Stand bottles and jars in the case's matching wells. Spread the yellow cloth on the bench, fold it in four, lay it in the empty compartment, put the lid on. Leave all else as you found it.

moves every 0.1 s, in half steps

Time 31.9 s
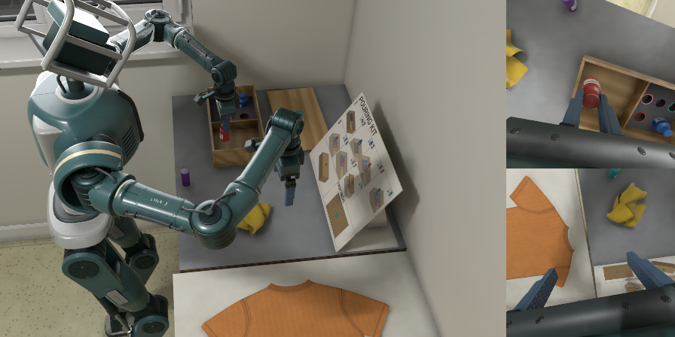C546 R520779503501600500479500598110e480742441 L479820605499600499480501598023e424758654

L533500606
L533500606
L533500606
L533500608
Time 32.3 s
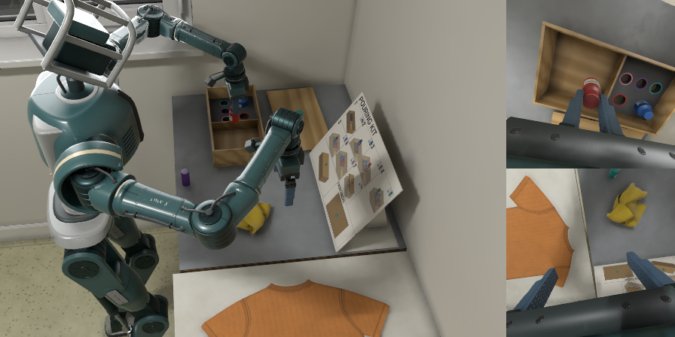C546 R520779503501600500479500598110e480742441 L487820628499600499480501598023e418756657

L533500606
L532506598
L528514587
L521532566
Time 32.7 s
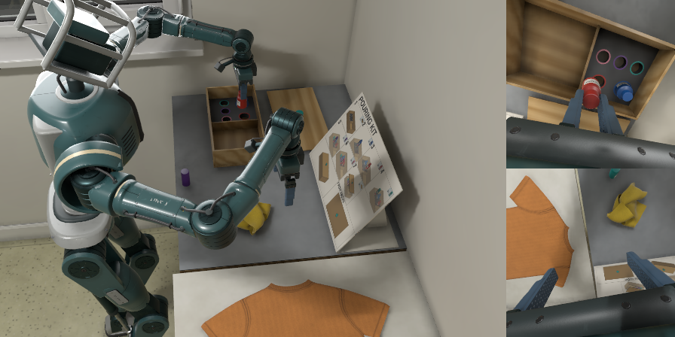C546 R520779503501600500479500598110e480742441 L493822648500600499480501598023e418757657

L514548542504502499500e513512492
L507560521e511512492
L503560506
L498550500
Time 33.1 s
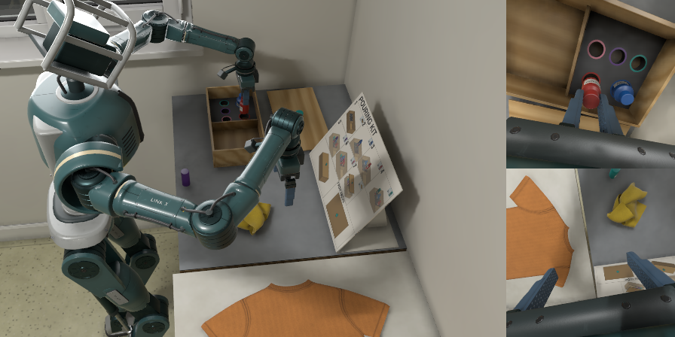C546 R520779503501600500479500598110e480742441 L494834652499600500481500598023e421760656

L498534500
L500516500
hold
hold
hold
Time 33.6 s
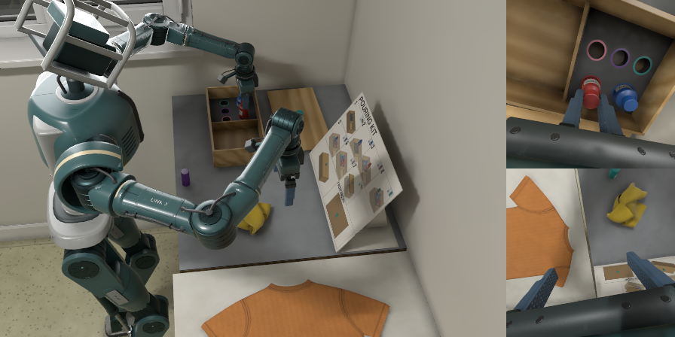C546 R520779503501600500479500598110e480742441 L494837652500600500481500598023e422762655

hold
L502500500
L502504500
L502508500
L502510500
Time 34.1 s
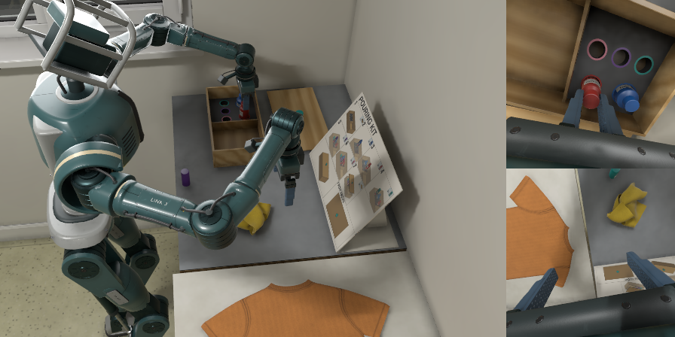C546 R520779503501600500479500598110e480742441 L495838652500600500481500598023e422762655

L500512500
L500512500
L498512500
L500512500
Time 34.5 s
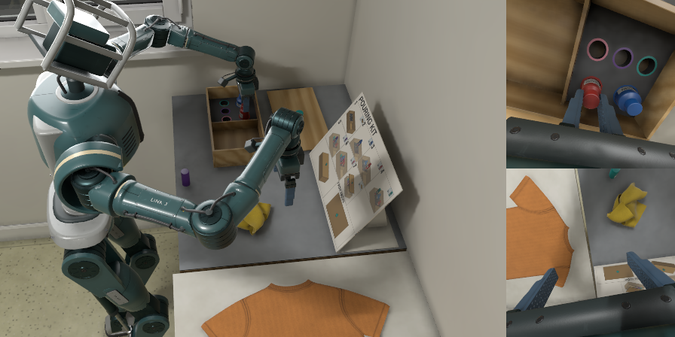C546 R520779503501600500479500598110e480742441 L494841652500600500481500598023e423763654

L500512500
L500512500
L500510500
L500508500
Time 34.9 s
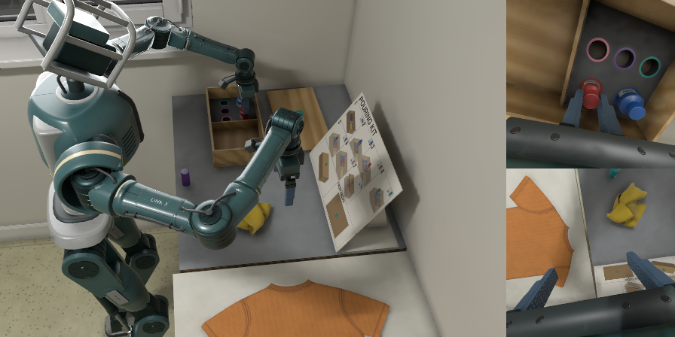C546 R520779503501600500479500598110e480742441 L495843652500600500481500598023e423765654

hold
L500502500
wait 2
L500500500500500500510
hold
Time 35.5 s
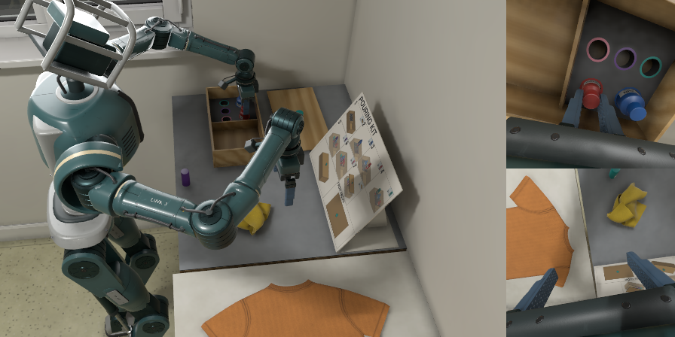C546 R520779503501600500479500598110e480742441 L495843652500600500481500598029e423765654

hold
hold
L500492500
L500480500
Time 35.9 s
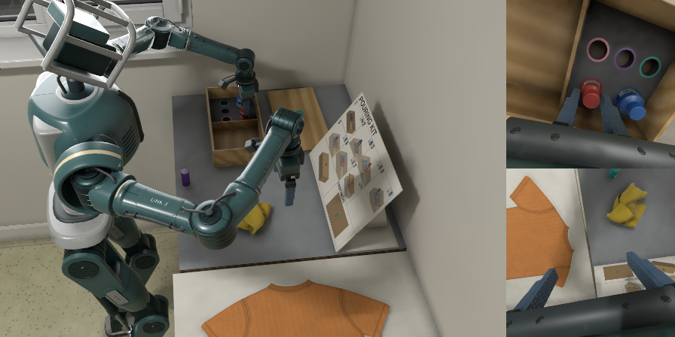C546 R520779503501600500479500598110e480742441 L495843652500600500481500598033e423765654

L499464492500498498500
L495452478500496498500
L490454455500494500503
L486470427498492500500
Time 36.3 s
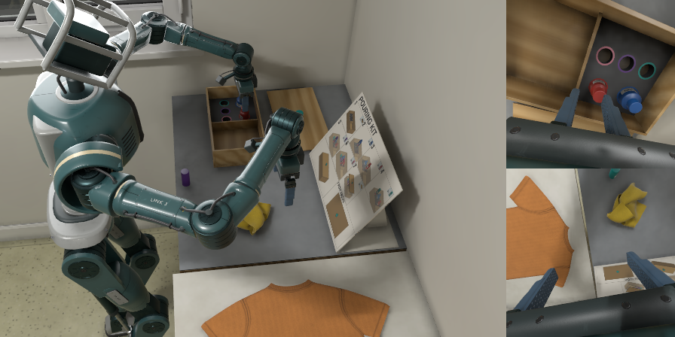C546 R520779503501600500479500598110e480742441 L493834645501600500478500597036e420761656

L483486407498488500500
L479494396500486502500e506494497
L476498390500486502500e515498492
L476500390498486500500e519504489
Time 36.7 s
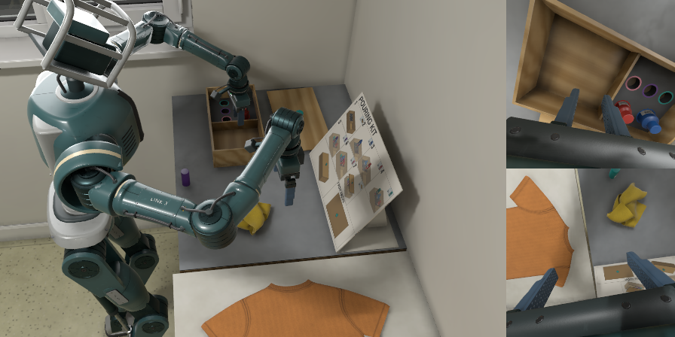C546 R520779503501600500479500598110e480742441 L488832623500600501468500595036e422761655

L476502390498486500503e526510484
L479500392498486500500e533510479
L479500392498486500504e537512475
L476500390498486500500e540514470
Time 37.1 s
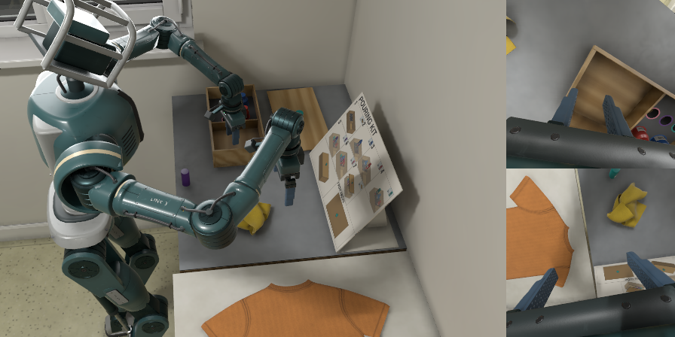C546 R520779503501600500479500598110e480742441 L484832600500600500459500591041e428763651

L476500390500486500500e547514463
L477500392500486500500
L477498392498486500500
L477500392498486500500
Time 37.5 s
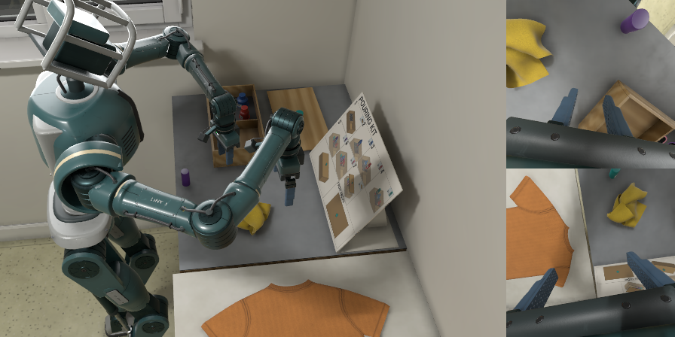C546 R520779503501600500479500598110e480742441 L479832577501600500450501586041e438766643

L477500392500486500504
L479500392500486500500e553518430
L478498390498486500504e550516424
L477500392498486500500e545516419
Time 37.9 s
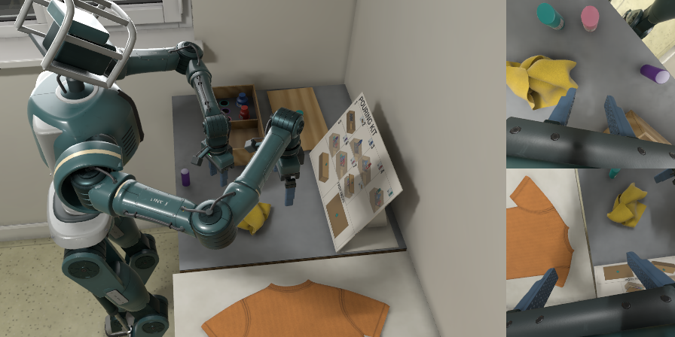C546 R520779503501600500479500598110e480742441 L474832554500600500441501581046e449770628

L477500392500486500500
L477502392500486500500
L480506400498488500500
L482514412498492500500
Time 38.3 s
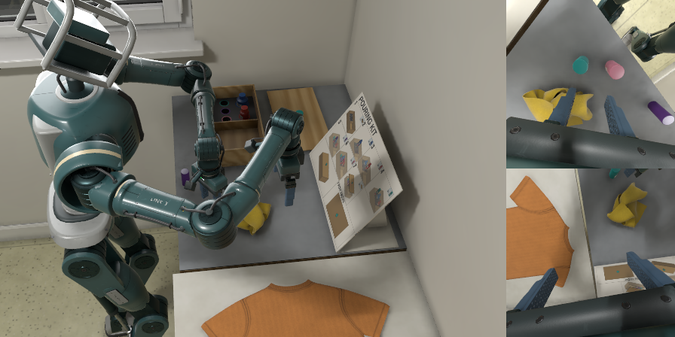C546 R520779502501600500479500598110e480742441 L469833533500600500434500575046e456775609

L485520433500494500500
L490520457
L495514478
L499506492
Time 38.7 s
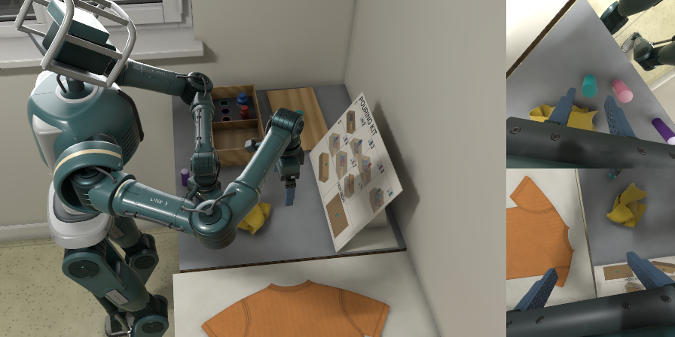C546 R520779503501600500479500598110e480742441 L467837524500600500432500573046e457778599

hold
hold
L502512500
L504524499e500502500
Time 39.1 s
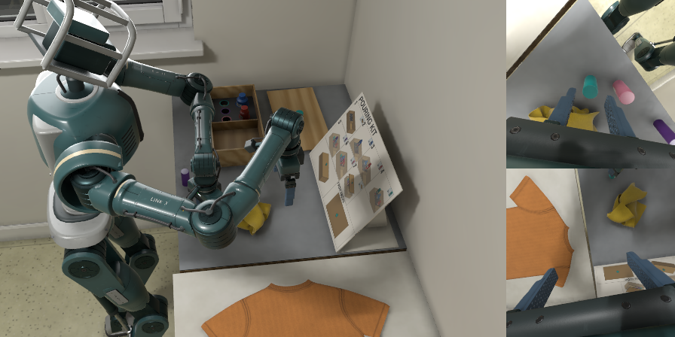C546 R520779503501600500479500598110e480742441 L468838524500600500432500573046e457779599

L502538500
L502546500
L500542500
L500530502
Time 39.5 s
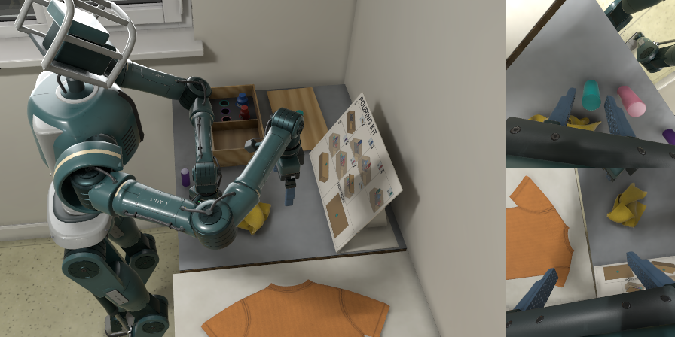C546 R520779503501600500479500598110e480742441 L468847524500600500432500573046e456782598

L500514502
hold
L500500500
L500500500500500500460
L500500500500500500460
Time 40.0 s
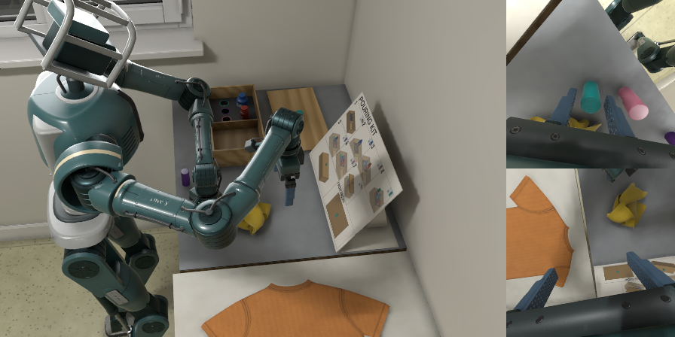C546 R520779503501600500479500598110e480742441 L468848524500600500432500573040e456783598

L500500500500500500460
L500500500500500500464
hold
hold
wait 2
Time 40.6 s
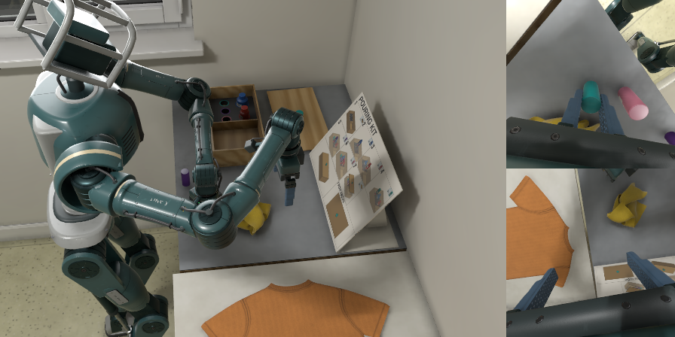C546 R520779503501600500479500598110e480742441 L468848524500600500432500573026e456783598

L500486500
L500468500
L502442500
L500422500
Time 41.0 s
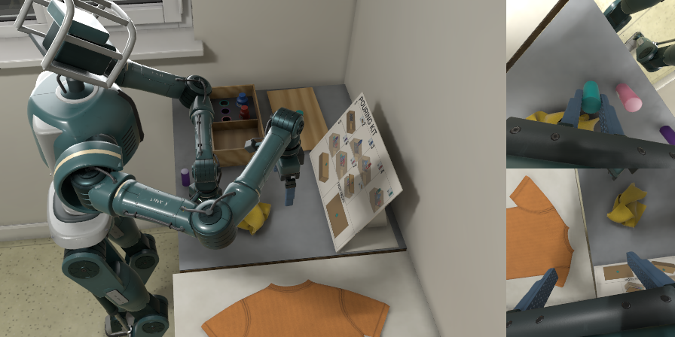C546 R520779503501600500479500598110e480742441 L468842524500600500432500573026e457780599

L501412510e516454514
L501416524500498500500
L503436550500494500500
L504462574500494500500
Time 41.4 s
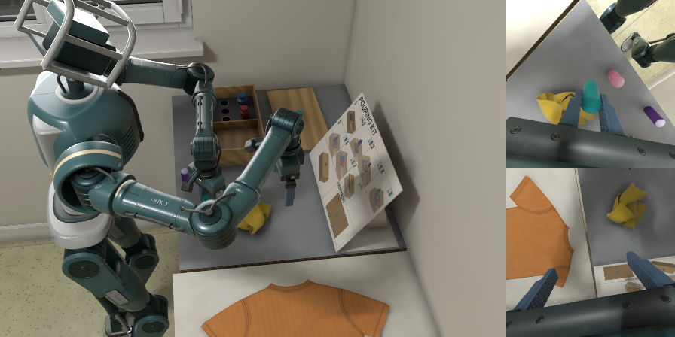C546 R520779502501600500479500598110e480742441 L468825530501600500431501572026e459772605

L505484596500492502500
L505494608500490502500
L506500612500490500500
L506502612502490500500e447484596
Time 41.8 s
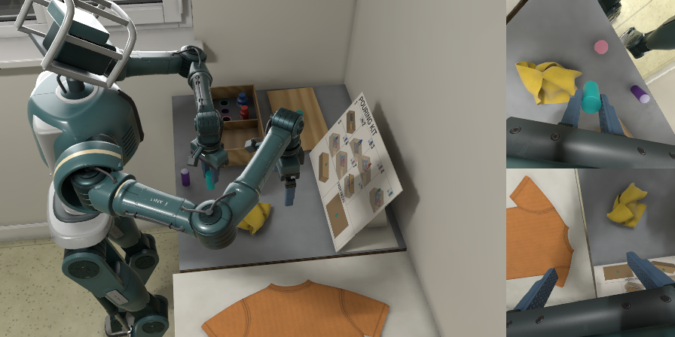C546 R520779503501600500479500598110e480742441 L470822551501600499426501568026e451770625

L506502612502490502500
L506500614500490502500
L506500614500490500500
L506500614502490500500
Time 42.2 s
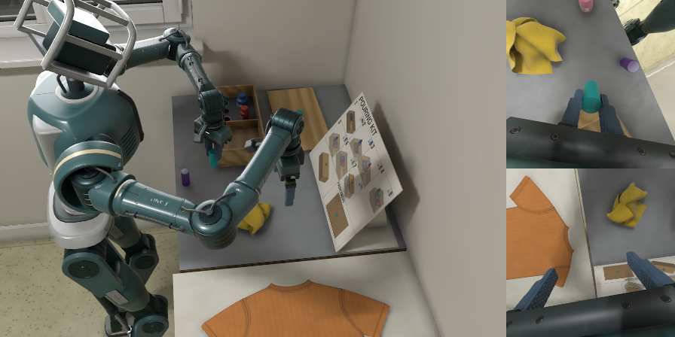C546 R520779503501600500479500598110e480742441 L471823572500600499422501563026e437767643

L506500612502490500500
L508500612500490500500
L508500614500490500500e428476547
L506502614502490500500e435474537
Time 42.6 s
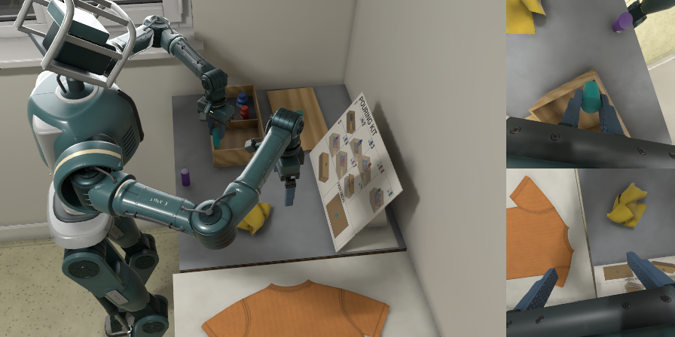C546 R520779503501600500479500598110e480742441 L472823599500600499417501556026e421763655

L506500612502490500500
L506500612500490500500
L506500614500490500500
L506500614502490500500
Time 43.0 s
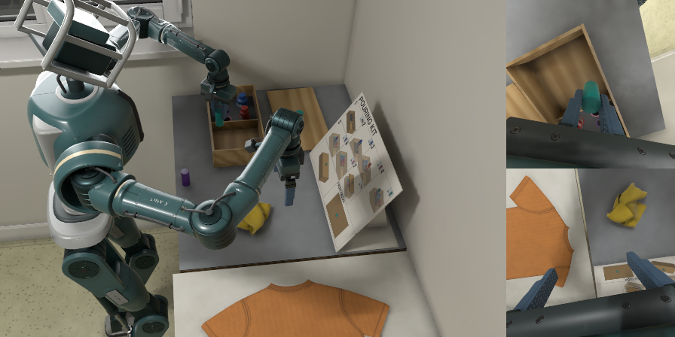C546 R520779503501600500479500598110e480742441 L473823623500600499413501550026e408759661

L508500614502490500500
L506500614500490500500
L504502613500490500500
L505502610502492500500
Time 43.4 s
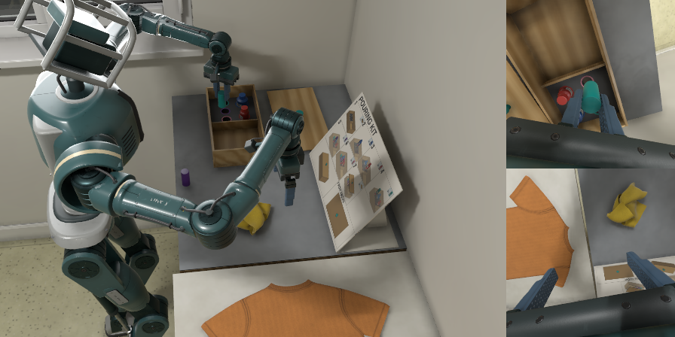C546 R520779503501600500479500598110e480742441 L475823647500600499410501544025e401758663

L507506606502492500500
L505514596502492500500e504498499
L504530572502494500500e512500498
L502546546502496500500
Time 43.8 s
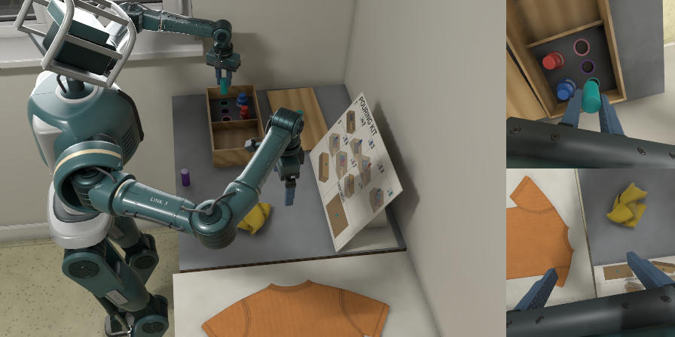C546 R520779503501600500479500598110e480742441 L476826667500600499408501539025e402757663

L501560524
L499562508
L500550500
L500532500
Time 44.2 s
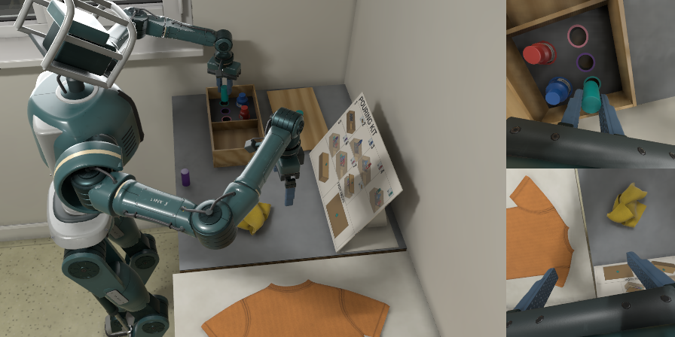C546 R520779503501600500479500598110e480742441 L476838670500600500407500538026e404761662

L500516500
hold
hold
hold
hold
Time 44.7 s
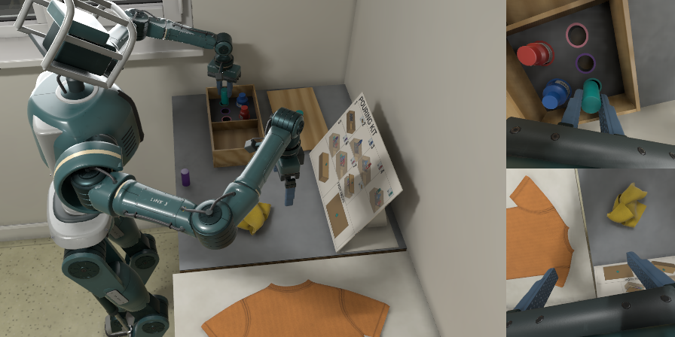C546 R520779503501600500479500598110e480742441 L476840670501600500407501538026e405762661

L496498501
L494500501
hold
L500504500
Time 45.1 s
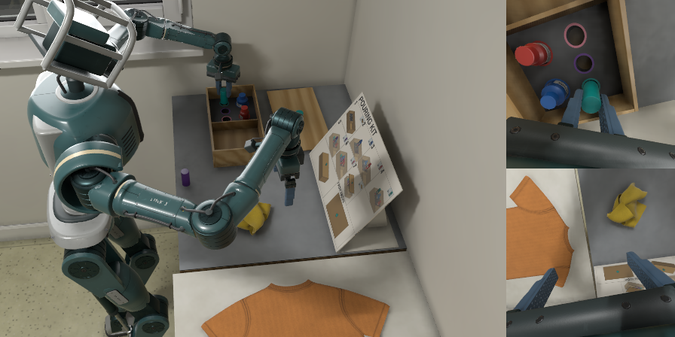C546 R520779503501600500479500598110e480742441 L475840670501600500407501538026e404762661

L500506502
L500510500
L500512500
L500512500
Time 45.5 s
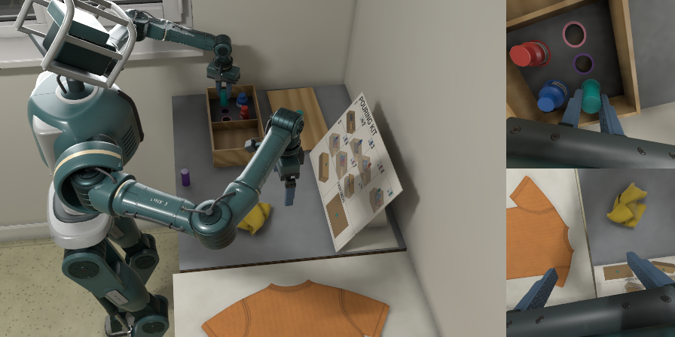C546 R520779503501600500479500598110e480742441 L475842670500600500407500538026e404763661

L500512500
L500512500
L500512500
L500512500
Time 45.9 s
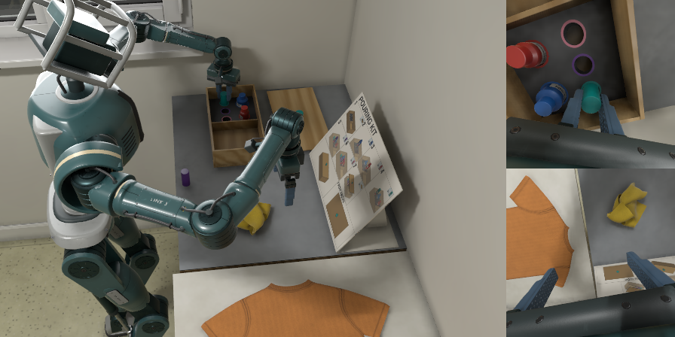C546 R520779503501600500479500598110e480742441 L476845670501600500407501538026e405764661

L500512500
L500508500
hold
L500500500
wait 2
L500500500500500500510
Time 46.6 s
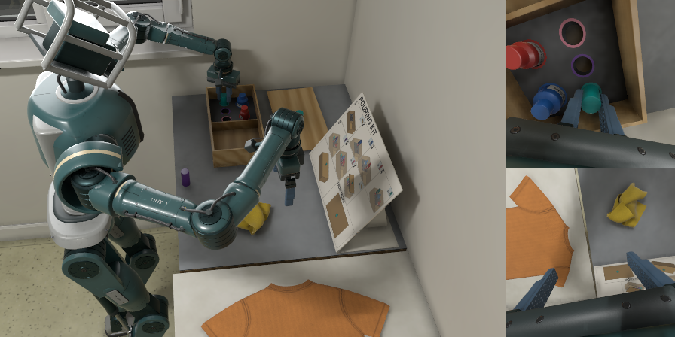C546 R520779503501600500479500598110e480742441 L475846670500600500407501538026e405764661

hold
hold
hold
L500492500
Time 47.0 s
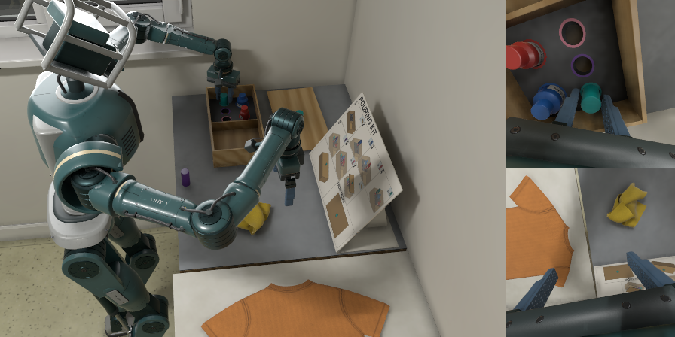C546 R520779503501600500479500598110e480742441 L475846670500600500407501538036e405764661

L500480500
L499462496
L497444490
L492442471500498500503
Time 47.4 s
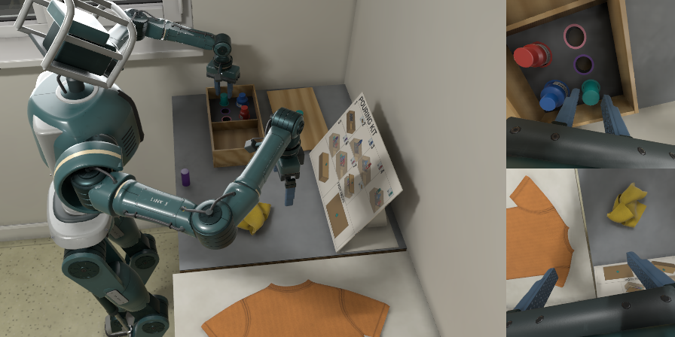C546 R520779503501600500479500598110e480742441 L475839669501600500407501538036e403762662

L484456446
L477474422
L473488409
L470498401
